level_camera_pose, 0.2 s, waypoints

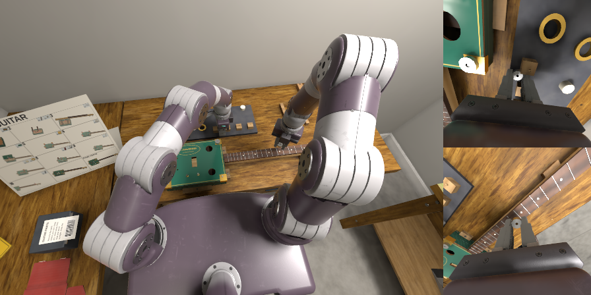R 234 676 380, 0 100 0, 91 0 -41, 20. L 1 757 497, 0 100 -1, -12 1 99, 21. Base. Camera 788, 0 88 48, 100 0 0
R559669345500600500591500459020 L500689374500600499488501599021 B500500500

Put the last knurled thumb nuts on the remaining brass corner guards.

R559669345500600500591500459000 L500686374500600499488501599000
